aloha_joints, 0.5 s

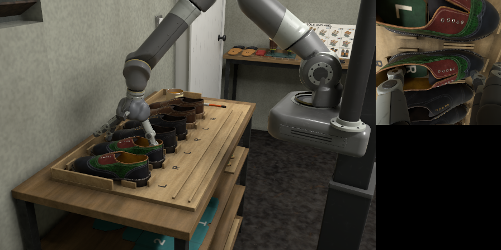R joints -13 44 16 97 -33 40 20, 617 247 85, 13 3 -99, 97 20 13, 152, tips 0 -93 176, 30 123 159, 0 91 178, -30 125 157. Torso joints 852. Base. Camera -135 1151 641, 46 -80 -39, -86 -50 2
[-0.222, 0.766, 0.277, 1.700, -0.573, 0.695, 0.348, 1.00, 0.000, -0.093, 0.176, 0.030, 0.123, 0.159, 0.000, 0.091, 0.178, -0.030, 0.125, 0.157, 0.852, 0.000, 0.000, 0.000]

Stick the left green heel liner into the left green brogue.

[-0.224, 0.760, 0.274, 1.711, -0.574, 0.681, 0.359, 1.00, 0.000, -0.091, 0.178, 0.030, 0.125, 0.157, 0.000, 0.090, 0.178, -0.030, 0.125, 0.157, 0.852, 0.000, 0.000, 0.000]
